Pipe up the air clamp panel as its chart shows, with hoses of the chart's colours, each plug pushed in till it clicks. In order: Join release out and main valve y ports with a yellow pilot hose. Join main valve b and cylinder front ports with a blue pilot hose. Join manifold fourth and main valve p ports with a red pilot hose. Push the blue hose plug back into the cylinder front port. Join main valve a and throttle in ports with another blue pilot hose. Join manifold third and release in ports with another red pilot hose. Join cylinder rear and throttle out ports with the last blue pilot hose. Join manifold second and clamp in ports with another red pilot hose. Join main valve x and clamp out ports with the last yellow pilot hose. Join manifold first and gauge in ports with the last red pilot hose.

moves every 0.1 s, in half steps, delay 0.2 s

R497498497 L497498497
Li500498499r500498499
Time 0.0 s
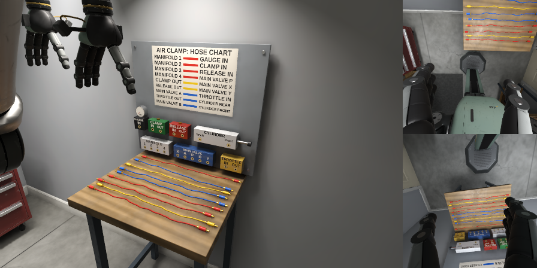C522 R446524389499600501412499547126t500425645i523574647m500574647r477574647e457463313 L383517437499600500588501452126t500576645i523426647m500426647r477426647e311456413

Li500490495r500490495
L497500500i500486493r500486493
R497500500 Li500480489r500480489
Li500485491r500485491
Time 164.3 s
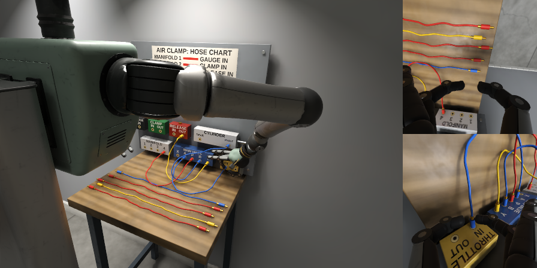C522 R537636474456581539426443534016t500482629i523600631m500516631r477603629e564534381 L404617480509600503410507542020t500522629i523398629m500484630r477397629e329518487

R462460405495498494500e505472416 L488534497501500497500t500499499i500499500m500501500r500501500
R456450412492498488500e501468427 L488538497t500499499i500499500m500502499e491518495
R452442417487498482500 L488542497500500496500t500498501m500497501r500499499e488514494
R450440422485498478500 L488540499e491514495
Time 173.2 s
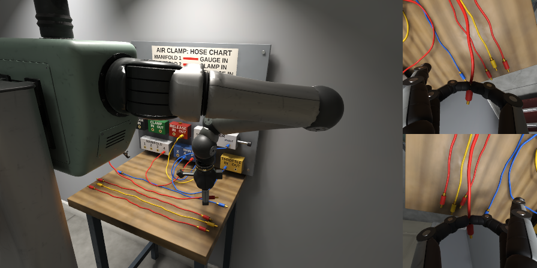C522 R511629416507598519503481598000t500490628i523585642m500507631r477579645e566531369 L405622472516597516416522451000t500510628i523421645m500493630r477417643e327529485

R494484505500492500500 L510484506501506497500
R494486505500492500500 L509484505501506497500
R486486509500490500500e496532502 L508484507501508497500
R484486512501490502500e492568484 L508484507501508497500
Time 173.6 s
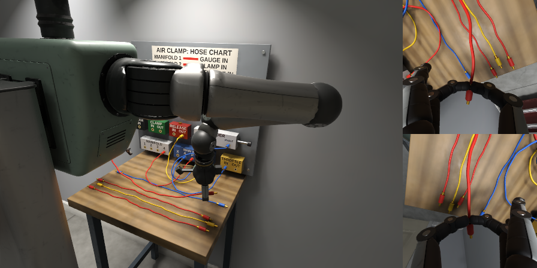C522 R510626418505598519497481598000t500490628i523585642m500507631r477579645e567530371 L407619474519597516414524456000t500510628i523421645m500493630r477418644e327527485

R494488507500494500500e492580468 L509484509501508497500
R504474514501490497500e493546486 L522484518503516496500
R497452537502478499500e501496522 L543484539506534493500
R483440557503468501500e504458556 L556498558506546490500
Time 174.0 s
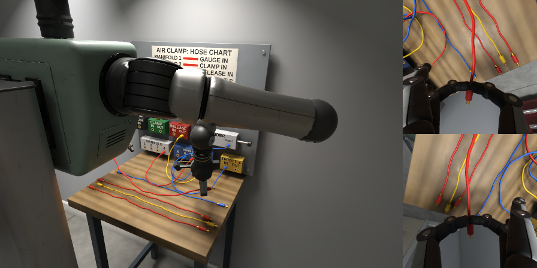C522 R508624420503598519491482598000t500490628i523585642m500507631r477579645e565541368 L409616476522596515412526461000t500510628i523421645m500493630r477418644e325526484

R472442568502462499500e502444574 L558524568507550492500
R464452570502458499500e492436581 L557546568508550494500
R458462571500454500500e485434585 L555558565508548494500
R455472568499454498500e478436585 L552558559507546497500e547522524
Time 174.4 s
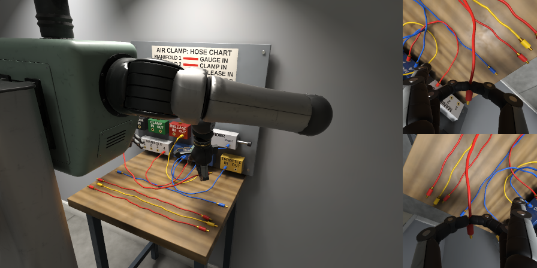C522 R505613431499598521470480593000t500490628i523586642m500507631r477579645e565535377 L420616487531595511406532490000t500510628i523421645m500493630r477418644e327526485

R450480568501454497500e470434587 L552558559507546497500e561520526
R450486568501454497500e467446580 L546554556507538497500
R447488569501454497500e463468577 L540550552507528497500
R447488567501456497500e459486572 L531540547505518497500
